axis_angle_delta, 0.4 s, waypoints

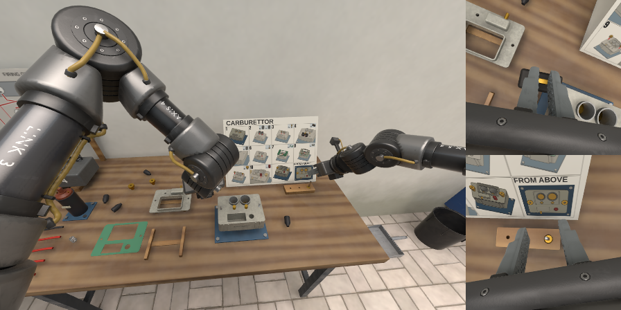R 688 -265 963, 53 24 -81, 42 -91 0, 38. L 513 153 1019, 54 22 -81, 37 -93 0, 13. Base. Camera 135 10 1475, 77 9 -63, 12 -99 0

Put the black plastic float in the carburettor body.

right position: 0.0 0.0 0.0
left position: -5.3 -11.3 -1.2; rotation: 0.00 -0.03 -1.00 10.0; gripper: 0.0
base: 0.0 0.0 0.0
